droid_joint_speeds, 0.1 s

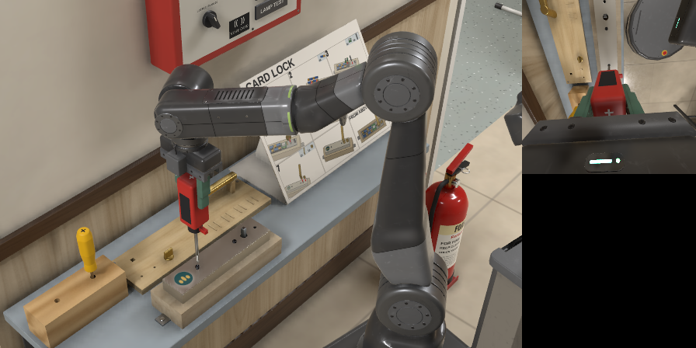R joints -40 16 85 0 78 119, 420 218 264, 0 0 -100, -98 -19 0, 42. Torso joints 381. Base. Camera -528 786 1204, 62 -47 -63, -60 -80 1

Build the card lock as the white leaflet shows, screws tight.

[0.03, 0.01, 0.05, 0.05, -0.08, -0.04, 0.71, 0.000, 0.000, 0.000, 0.00]
